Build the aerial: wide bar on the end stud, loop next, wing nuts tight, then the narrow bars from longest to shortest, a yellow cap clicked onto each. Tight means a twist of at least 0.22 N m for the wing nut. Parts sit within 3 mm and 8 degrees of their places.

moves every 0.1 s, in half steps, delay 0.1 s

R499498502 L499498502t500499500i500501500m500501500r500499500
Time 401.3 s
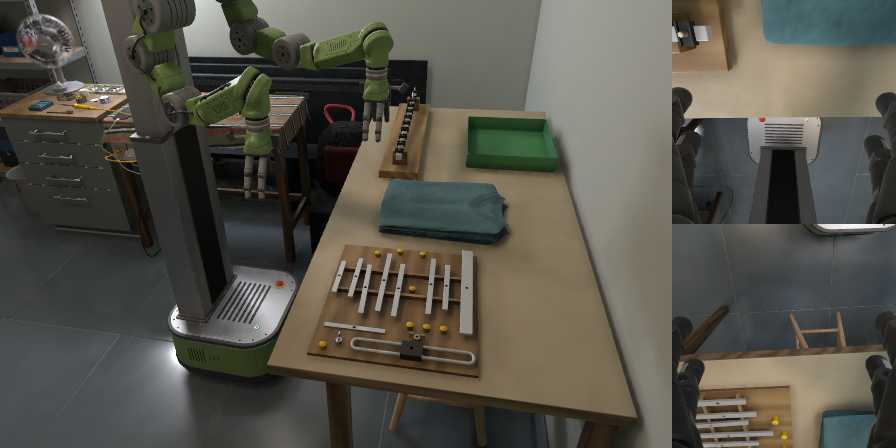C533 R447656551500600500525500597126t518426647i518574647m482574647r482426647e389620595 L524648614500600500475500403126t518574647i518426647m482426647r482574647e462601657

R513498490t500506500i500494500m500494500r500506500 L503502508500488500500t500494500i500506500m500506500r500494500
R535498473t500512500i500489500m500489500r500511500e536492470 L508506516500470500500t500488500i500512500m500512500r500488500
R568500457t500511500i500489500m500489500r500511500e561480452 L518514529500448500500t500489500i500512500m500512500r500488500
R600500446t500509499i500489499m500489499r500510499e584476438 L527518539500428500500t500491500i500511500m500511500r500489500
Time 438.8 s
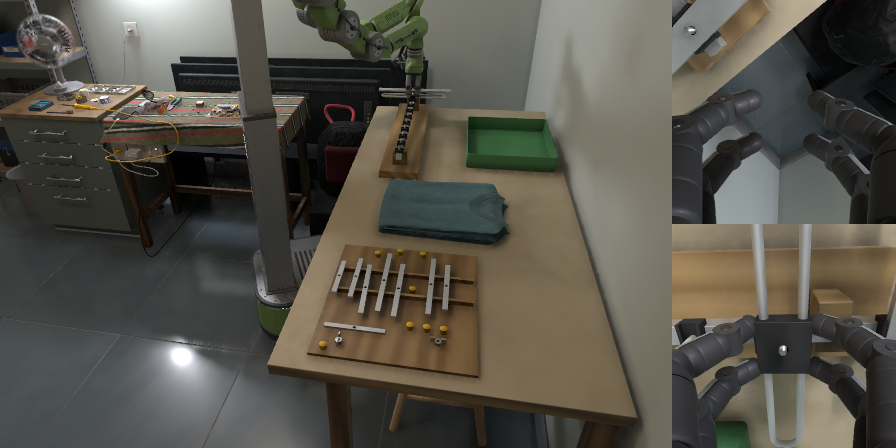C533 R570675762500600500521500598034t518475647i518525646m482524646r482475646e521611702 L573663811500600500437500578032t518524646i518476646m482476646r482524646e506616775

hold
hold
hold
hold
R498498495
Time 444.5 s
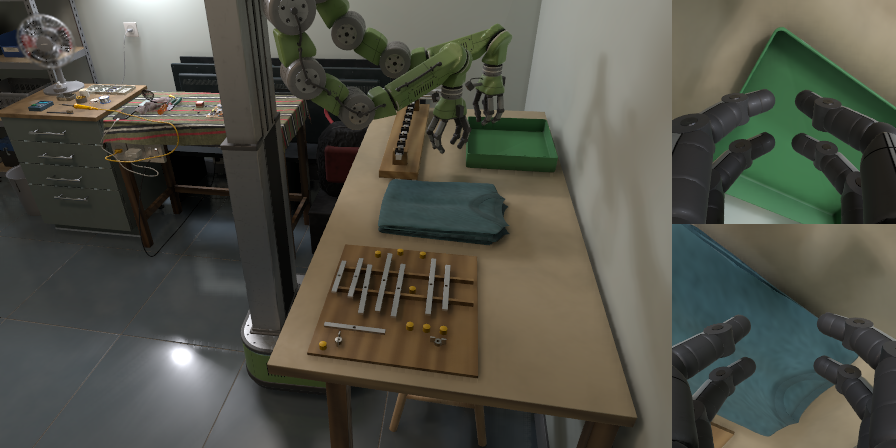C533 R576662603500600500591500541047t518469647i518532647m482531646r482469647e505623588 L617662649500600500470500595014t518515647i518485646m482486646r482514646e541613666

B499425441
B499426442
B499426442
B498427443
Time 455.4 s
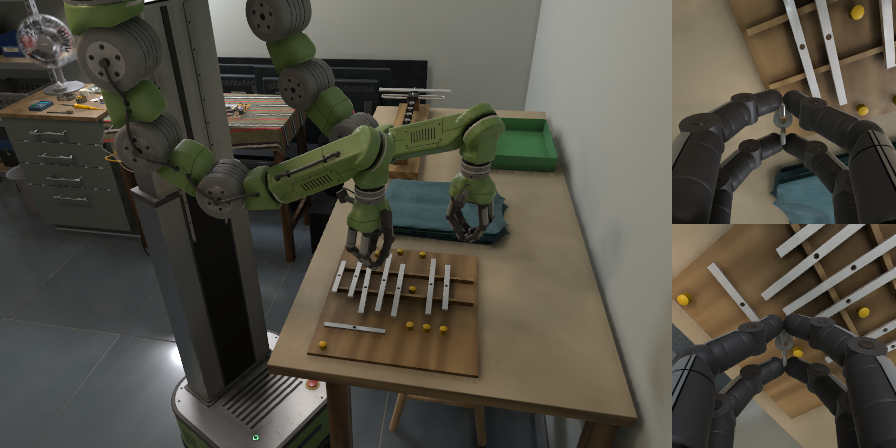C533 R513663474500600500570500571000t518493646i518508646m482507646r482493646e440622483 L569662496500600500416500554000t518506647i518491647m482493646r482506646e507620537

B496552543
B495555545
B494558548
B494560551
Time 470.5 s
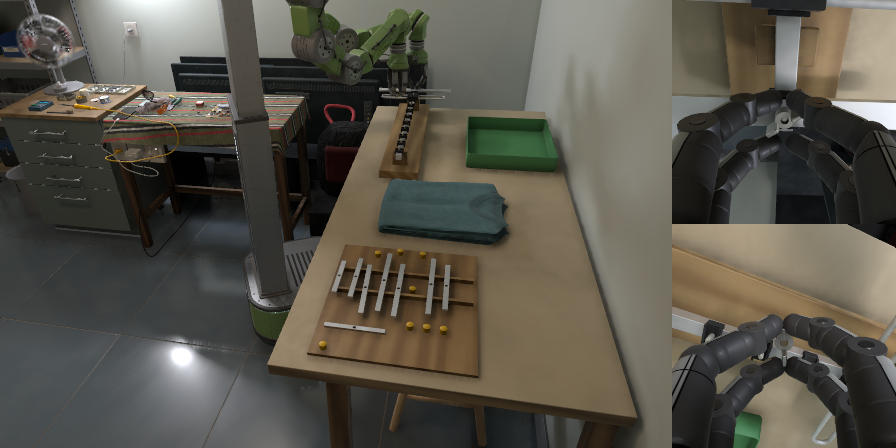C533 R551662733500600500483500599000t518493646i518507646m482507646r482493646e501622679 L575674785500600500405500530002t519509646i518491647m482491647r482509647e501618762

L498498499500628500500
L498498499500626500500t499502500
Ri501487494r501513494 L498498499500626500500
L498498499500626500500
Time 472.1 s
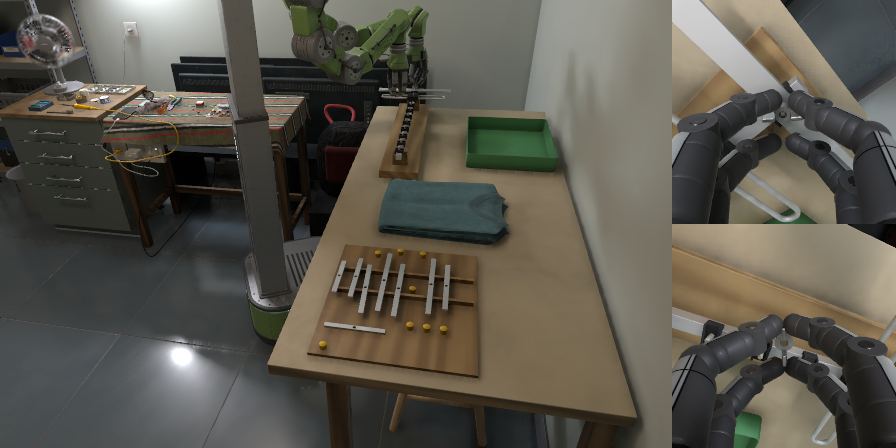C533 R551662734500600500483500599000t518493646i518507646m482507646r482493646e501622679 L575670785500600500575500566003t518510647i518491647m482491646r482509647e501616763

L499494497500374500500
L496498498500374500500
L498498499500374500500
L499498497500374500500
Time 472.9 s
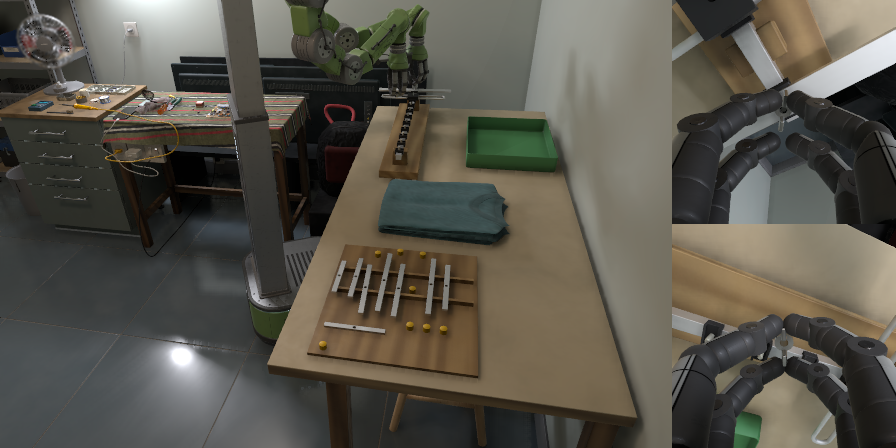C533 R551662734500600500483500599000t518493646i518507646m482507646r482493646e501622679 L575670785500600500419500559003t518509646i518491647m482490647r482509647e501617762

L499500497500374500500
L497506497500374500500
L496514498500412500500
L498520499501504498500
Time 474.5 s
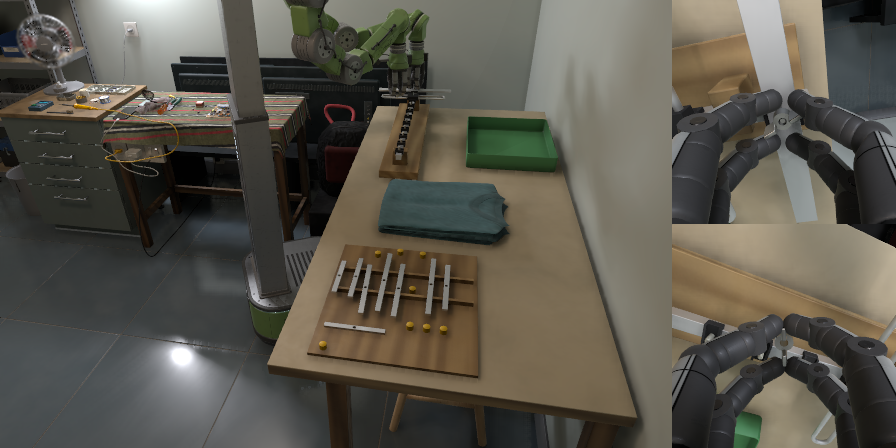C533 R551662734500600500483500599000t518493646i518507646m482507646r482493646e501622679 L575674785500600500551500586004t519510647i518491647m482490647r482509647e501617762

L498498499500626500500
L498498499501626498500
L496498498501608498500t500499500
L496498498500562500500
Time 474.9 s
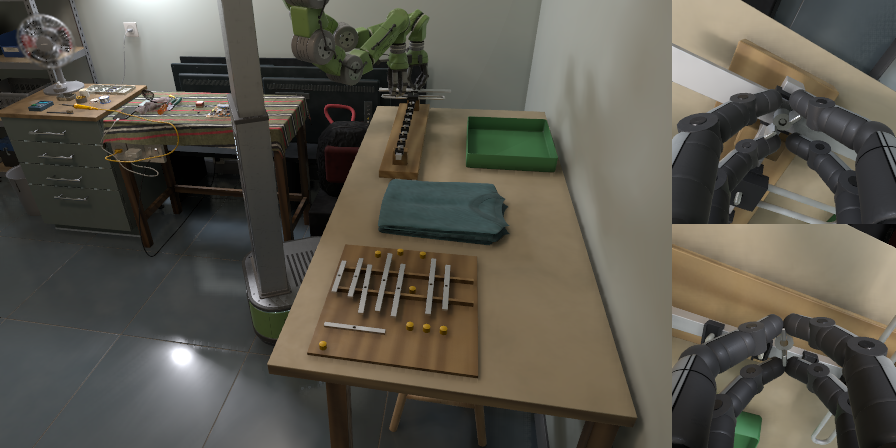C533 R551662733500600500483500599000t518493646i518507646m482507646r482493646e501623679 L575674785500600500599500514005t519511647i518491647m482490646r482509647e501617762

hold
hold
L498488499500450500500t499499500
L497478501500400500500
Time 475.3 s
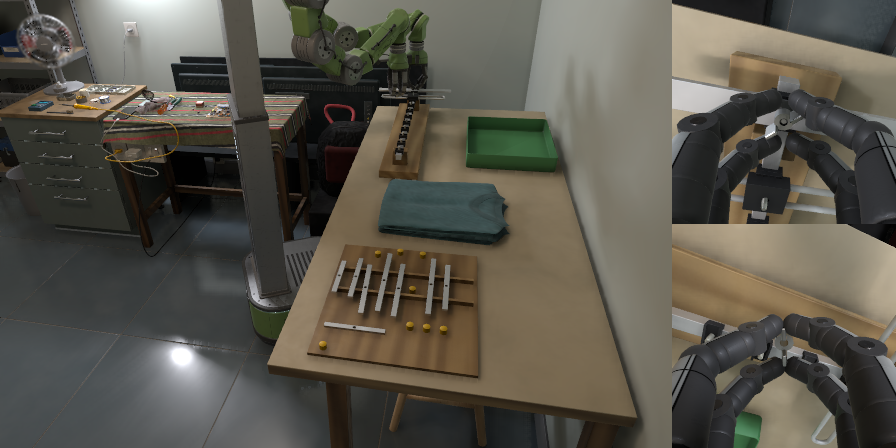C533 R551662734500600500483500599000t518493646i518507646m482507646r482493646e501623679 L575674785500600500600500500004t519510647i518491647m482491646r482509647e501616762

L498474499500376500500
L497480497500374500500
L499488497500374500500t501500500m500500501
L498496499500374500500
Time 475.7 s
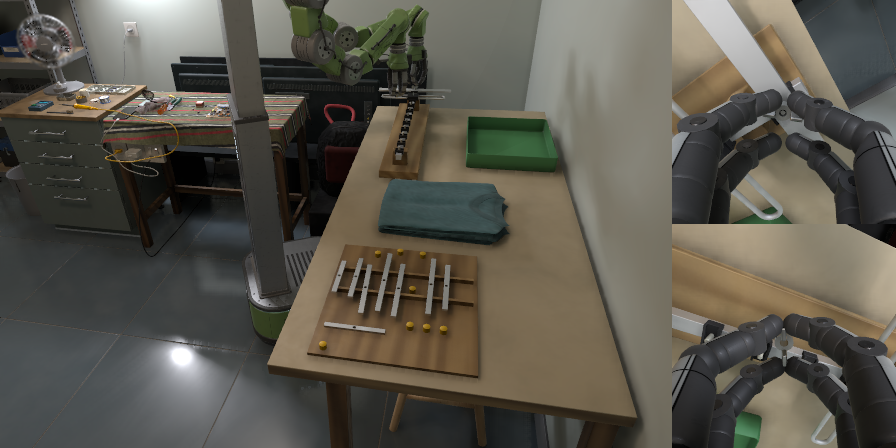C533 R551662734500600500483500599000t518493646i518507646m482507646r482493646e501623679 L575670785500600500573500569003t518509647i518491647m482491646r482509647e501616762

L498498499500374500500
L497498497500374500500
L499498497500376500500
L499498497500374500500
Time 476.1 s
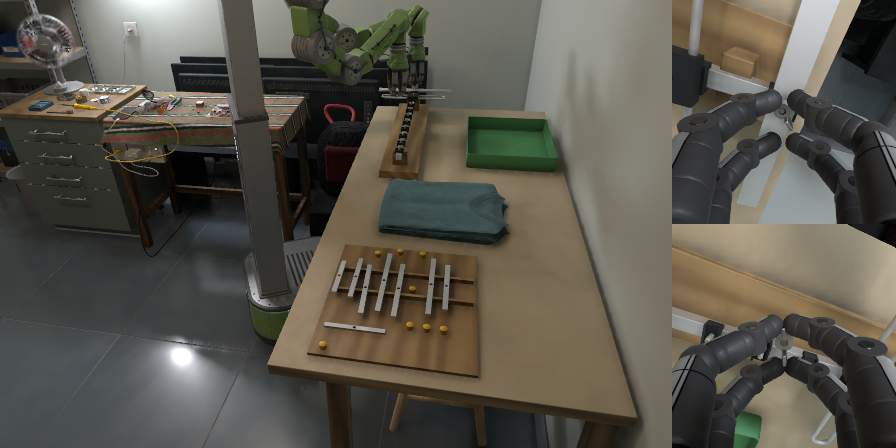C533 R551662734500600500483500599000t518493646i518507646m482507646r482493646e501623679 L575670785500600500480500598003t519510647i518491647m482491647r482509647e501618762

L498498499500374500500
L498498499500374500500
L496498498500374500500
L497500497500374500500
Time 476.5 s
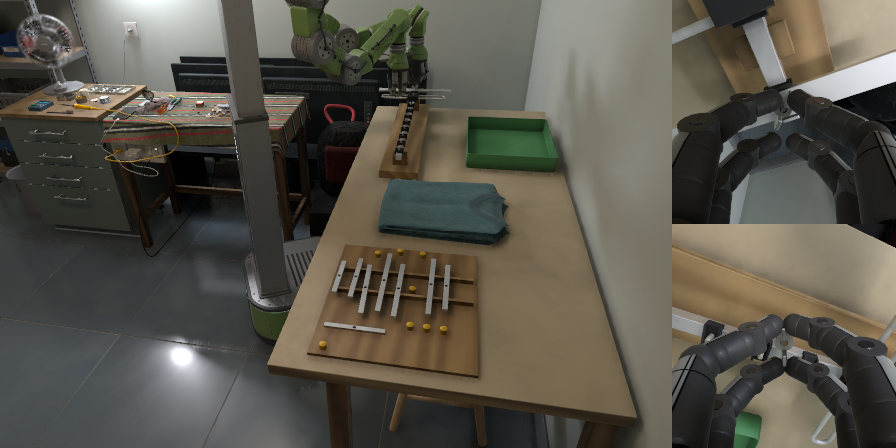C533 R551662734500600500483500599000t518493646i518507646m482507646r482493646e501623679 L575670785500600500411500545003t519510647i518491647m482491647r482509647e501618763

L499504497500376500500
L499512497500392500500
L498518499500474500500
L498518499501564498500
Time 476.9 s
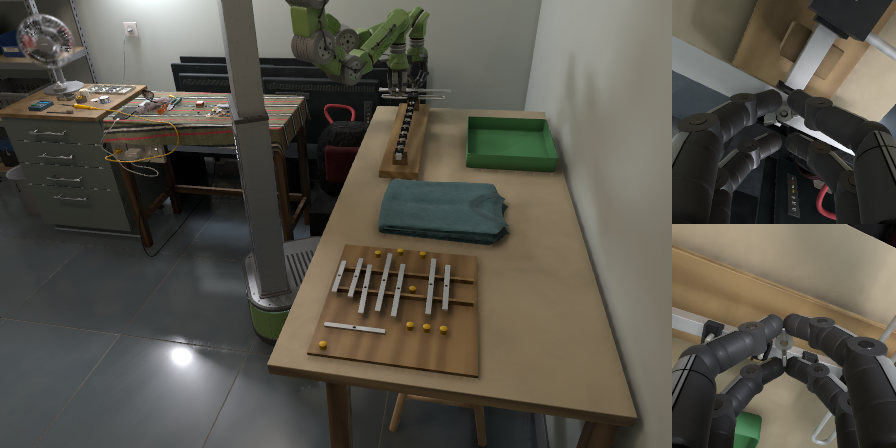C533 R551662734500600500483500599000t518493646i518507646m482507646r482493646e501623679 L575672785499600500405499469003t519510647i518491647m482491647r482509647e502619763

L496512498501614498500
L496504498500626500500
L496500498500626500500t499501500
L498500499500626500500m500500499
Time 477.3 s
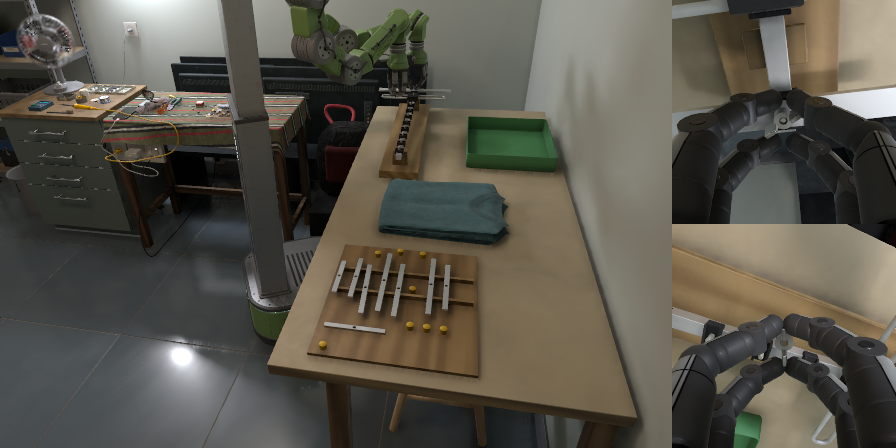C533 R551662733500600500483500599000t518493646i518507646m482507646r482493646e501623679 L575674785500600500411500545002t519509647i518491647m482491647r482509647e501619762

L498500499500626500500
L498498499500626500500
L498498499500626500500m500499500
L498498499500626500500
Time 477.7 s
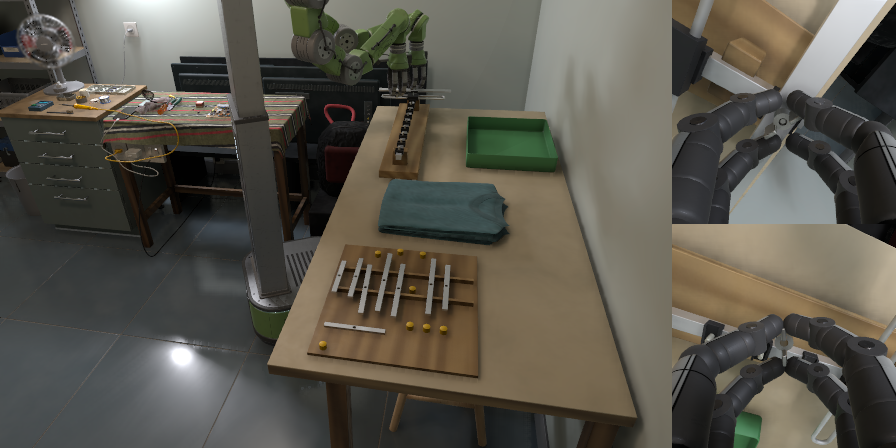C533 R551662734500600500483500599000t518493646i518507646m482507646r482493646e501623679 L575674785500600500479500598003t518509646i518491647m482490646r482509647e501618762

L498498499500626500500
L498498499500626500500
L496498498500626500500
L496498498501626498500m500501500
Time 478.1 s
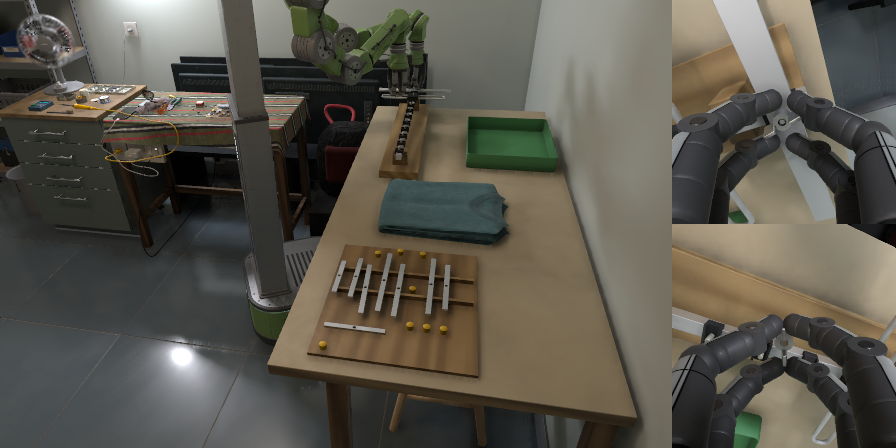C533 R551662734500600500483500599000t518493646i518507646m482507646r482493646e501623679 L575674785500600500564500577003t518509646i518491647m482490646r482509647e501617762

Re502498501 L498498499501626498500e502502501
L496496498500610500500
L498488499500526500500
L498480499500434500500
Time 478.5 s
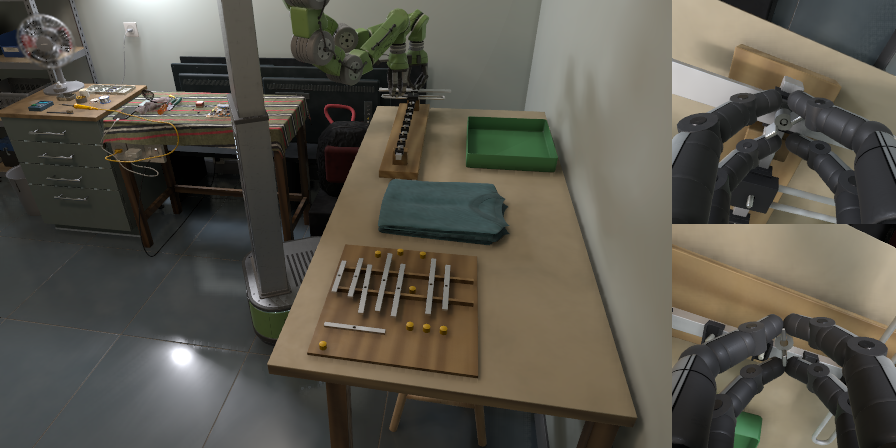C533 R551662733500600500483500599000t518493646i518507646m482507646r482493646e501622679 L575674785500600500600500509003t518510647i518491647m482491646r482509647e501617762

L498476499500386500500
L498480499500376500500
L499488497500374500500
L499494497500374500500
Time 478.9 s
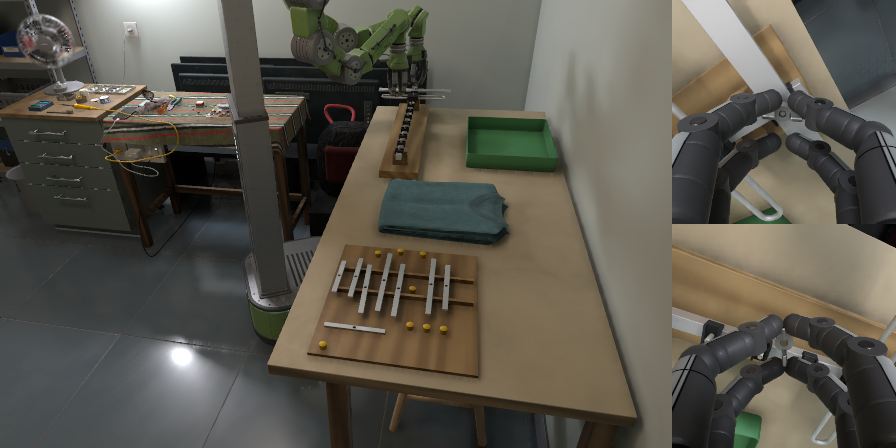C533 R551662734500600500483500599000t518493646i518507646m482507646r482493646e501622679 L575670785500600500573500569003t518510647i518491647m482491647r482509647e501617763

L499496497500374500500
L497498497500374500500
L496498498500374500500
L498498499500374500500
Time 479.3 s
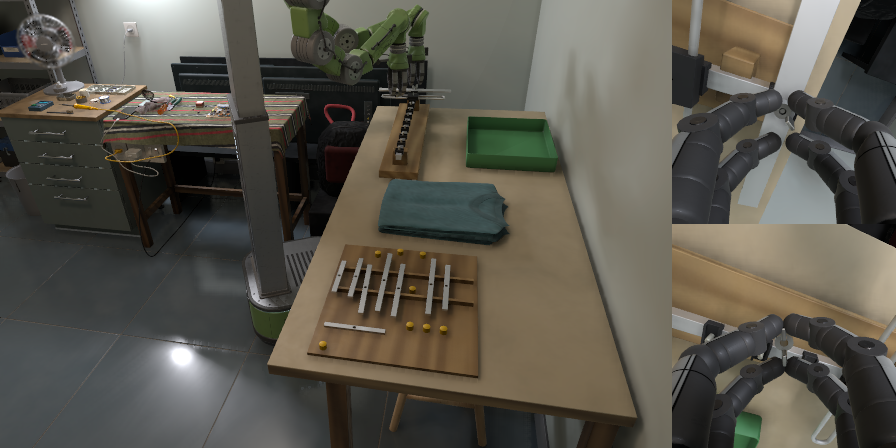C533 R551662734500600500483500599000t518493646i518507646m482507646r482493646e501622679 L575670785500600500481500598003t518510647i518491647m482491647r482509647e501618762

L498498499500374500500
L499498497500374500500
L499500497500374500500
L499498497500374500500
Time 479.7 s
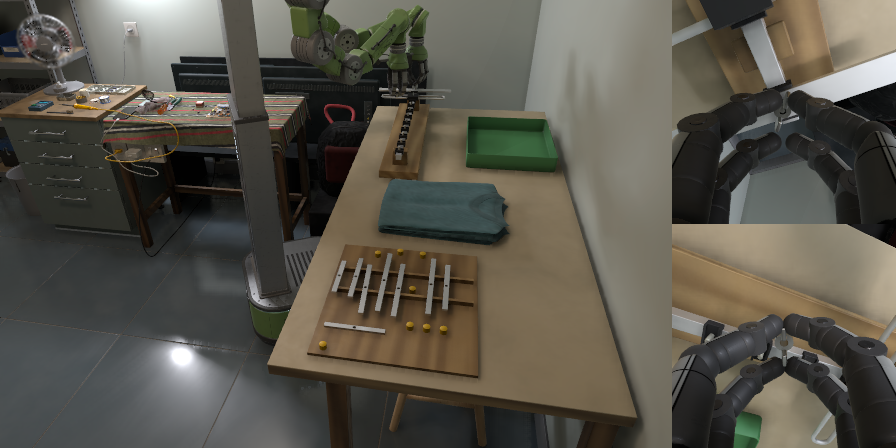C533 R551662734500600500483500599000t518493646i518507646m482507646r482493646e501622679 L575670785500600500411500546003t518510647i518491647m482491647r482509647e501619762

L498504499500374500500
L496512498500390500500
L498518499500474500500
L498520499501564498500
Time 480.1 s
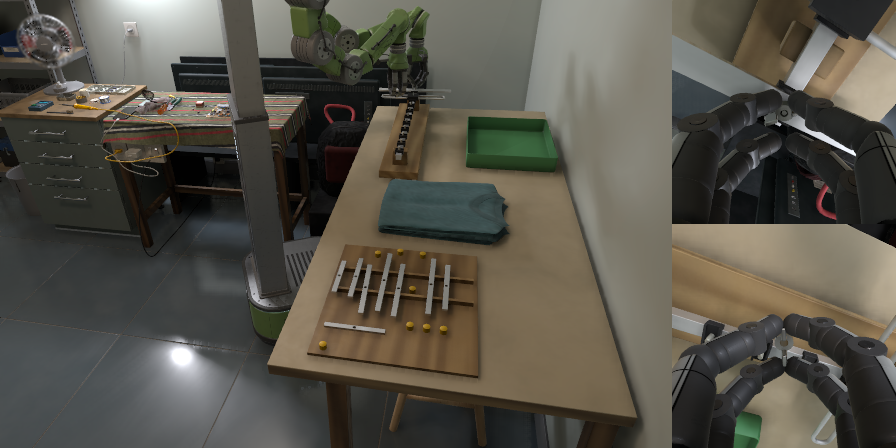C533 R551662734500600500483500599000t518493646i518507646m482507646r482493646e501622679 L575672785499600500405499469003t518510647i518491647m482491647r482509647e502619763

L498512499499614497500
L496504498500626500500
L496500498500628500500
L496500498500626500500
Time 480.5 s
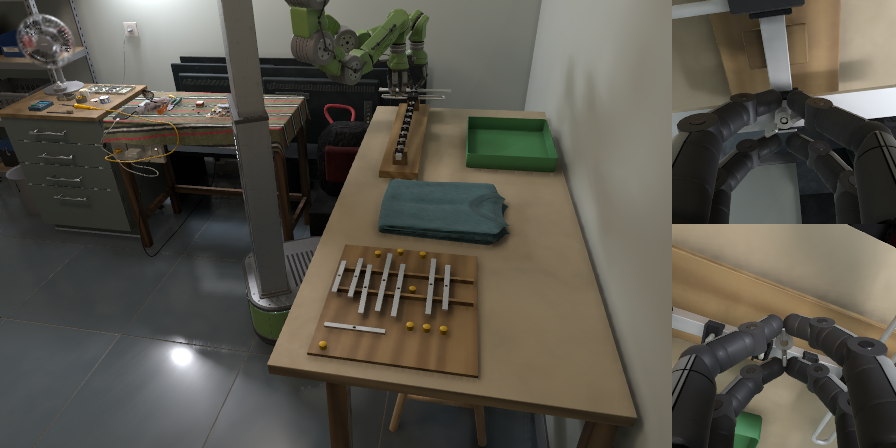C533 R551662733500600500483500599000t518493646i518507646m482507646r482493646e501622679 L575674785500600500411500545003t518509646i518491647m482491647r482509647e501620762

L498500499500626500500
L498498499500626500500
L498498499500626500500t500501501
L498498499500626500500
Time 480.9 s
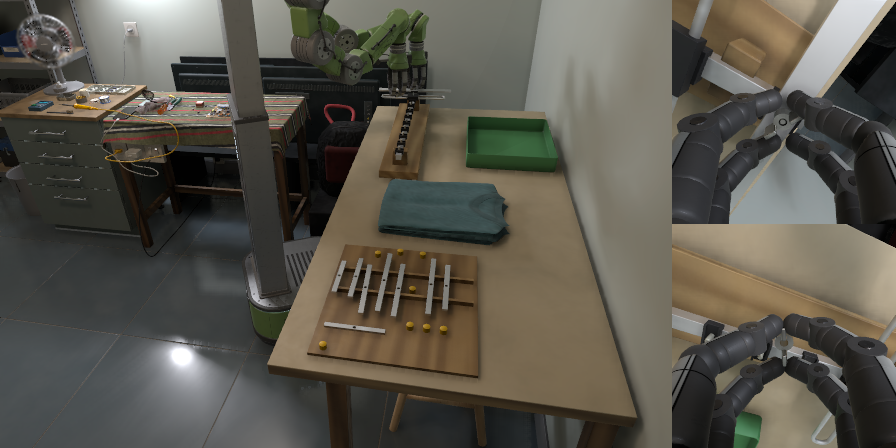C533 R551662734500600500483500599000t518493646i518507646m482507646r482493646e501622679 L575674785500600500480500598003t518509646i518491647m482491647r482509647e501619762

L498498499500626500500
L498498499501626498500
L496498498501626498500
L496498498500626500500
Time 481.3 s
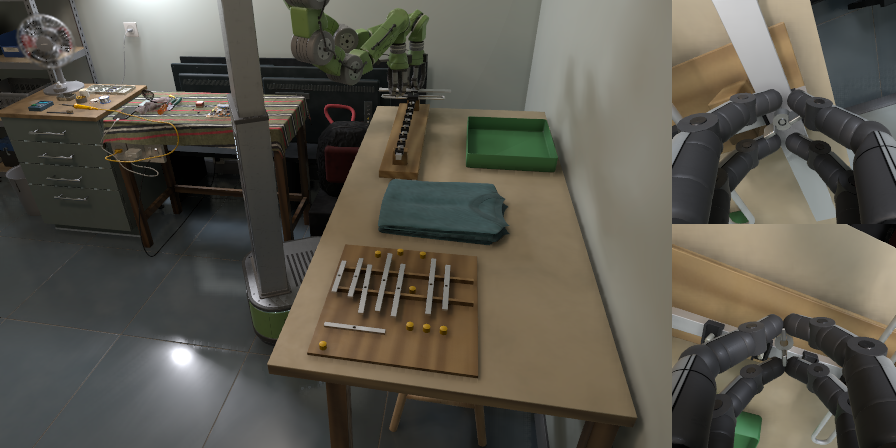C533 R551662734500600500483500599000t518493646i518507646m482507646r482493646e501622679 L575674785500600500564500577003t518510647i518491647m482490647r482509647e501618762

L498498499500626500500
L498498499500618500500t500500499m500499500
L496498498500576500500
hold
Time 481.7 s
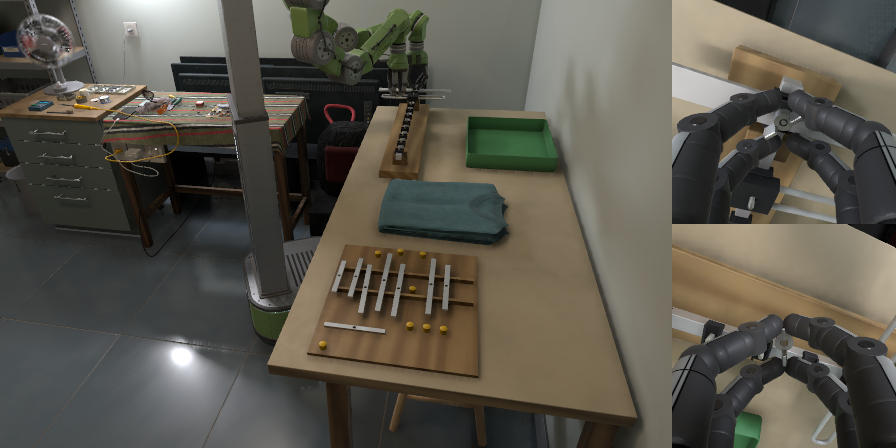C533 R551662733500600500483500599000t518493646i518507646m482507646r482493646e501622679 L575674785500600500600500503004t518510647i518491647m482491646r482509647e501617762

L498498499t500499500
L498498499501500498500
hold
Lm500499501
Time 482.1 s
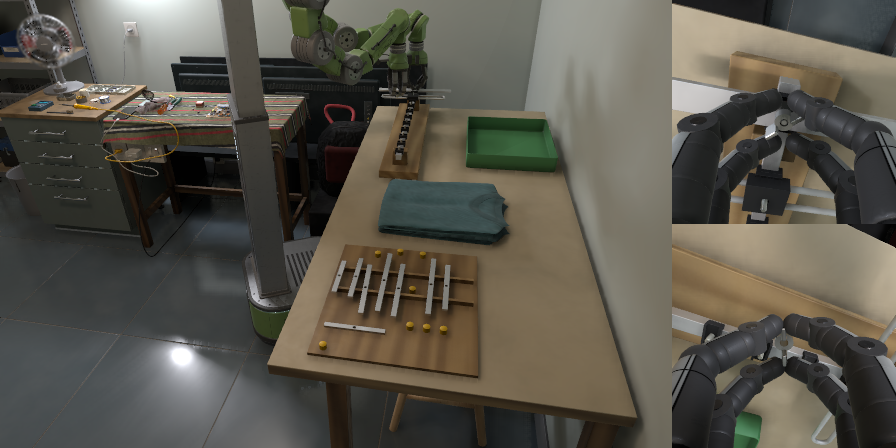C533 R551662734500600500483500599000t518493646i518507646m482507646r482493646e501622679 L575675785500600500600500498003t518510647i518491647m482491646r482509647e500617762

L498496499500492500500
L498488499500450500500
L498478499500404500500
L498476499500380500500
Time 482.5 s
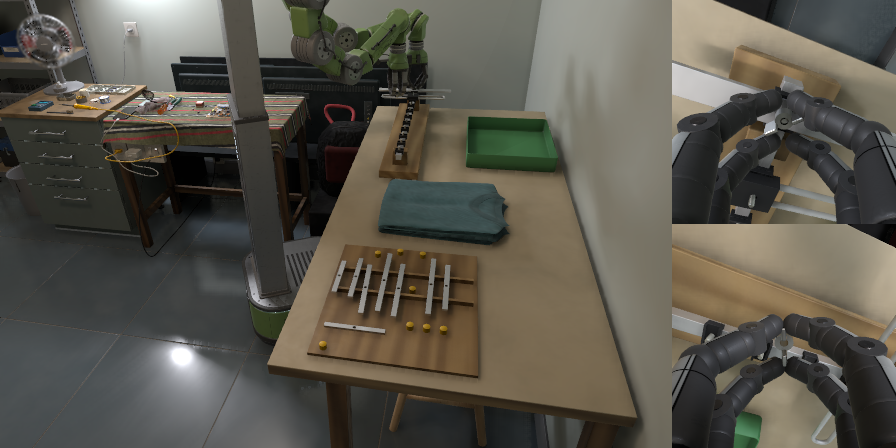C533 R551662734500600500483500599000t518493646i518507646m482507646r482493646e501622679 L575673785500600500598500521003t518509647i518491647m482490647r482509647e500617762

L498480499500376500500
L499488497500376500500
L499494497500374500500
L497500497499374502500m500500499
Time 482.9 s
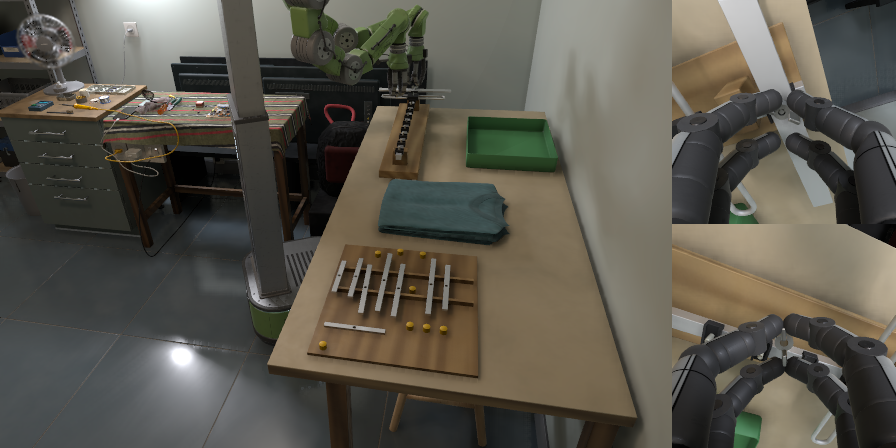C533 R551662734500600500483500599000t518493646i518507646m482507646r482493646e501622679 L575670785501600500546499589003t518509647i518491647m482490647r482509647e501617762

L499498497500374500500
L498498499500374500500
L496498498500374500500
L498498499500374500500
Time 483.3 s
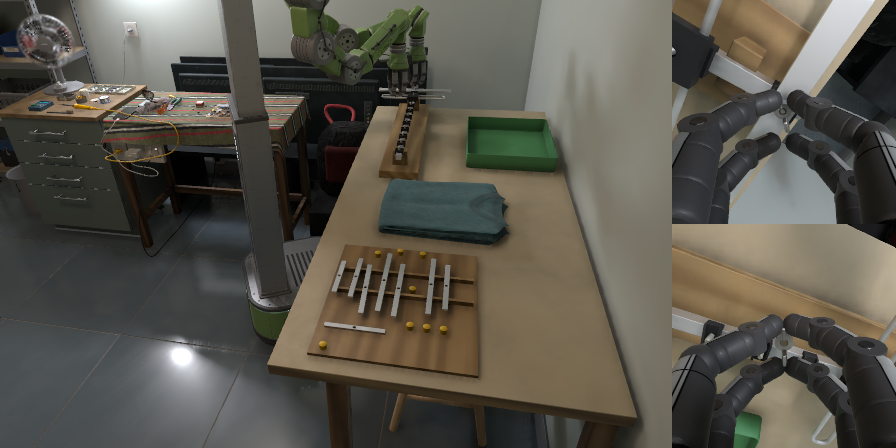C533 R551662734500600500483500599000t518493646i518507646m482507646r482493646e501622679 L575670785500600500459500591003t518509647i518491647m482490646r482509647e501618762

L499498497500374500500
L499498497500374500500
L496500498500376500500
L498506499500376500500
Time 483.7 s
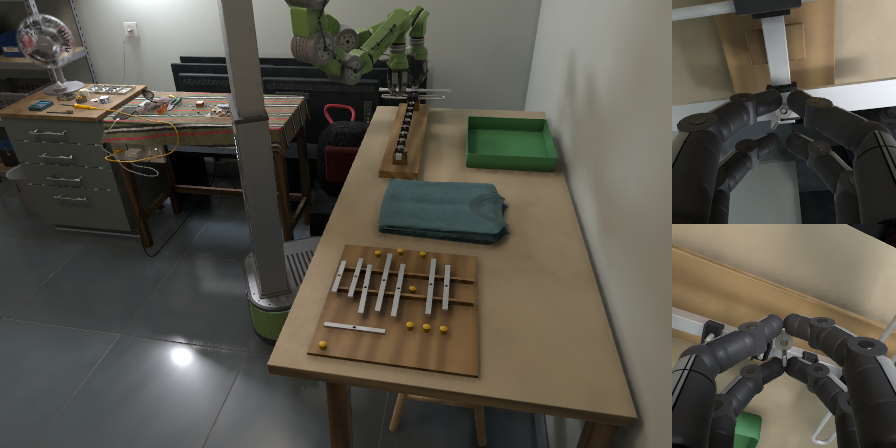C533 R551662734500600500483500599000t518493646i518507646m482507646r482493646e501622679 L575670785499600500403499524003t518509647i518491647m482490646r482509647e502619763

L498512499501390498500
L497518497501474498500
L497518497500564500500
L499512497500616500500
